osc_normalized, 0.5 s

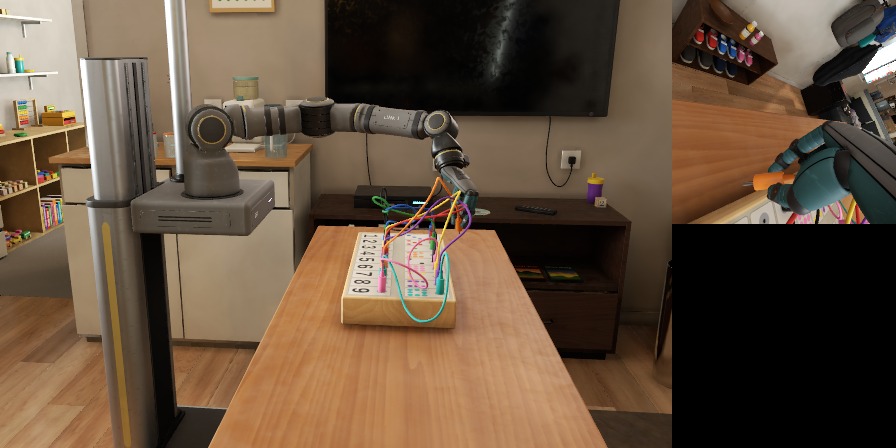R 641 -139 122, -16 -11 -98, 56 -83 0, 0, tips 9 31 104, 18 48 106, 5 37 53. Base. Camera 525 -1447 465, -11 96 -26, 99 11 0

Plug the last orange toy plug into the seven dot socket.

[-0.046, -0.080, 0.007, -0.194, 0.183, 0.462, 1.00, 0.000, 0.000, 0.000, 0.000, 0.000, 0.000, 0.000, 0.000, 0.000, 0.000, 0.000, 0.000]
